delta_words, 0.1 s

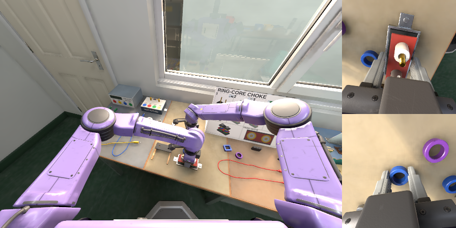R 113 630 403, 0 100 0, 14 0 -99, 35. L 90 607 234, 0 100 0, -27 0 -96, 49. Base. Head 0 47. Camera 1398, 0 73 68, 100 0 0

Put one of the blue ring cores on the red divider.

R right 0 close 35 L up 3 tipaway 0 open 5 E501500
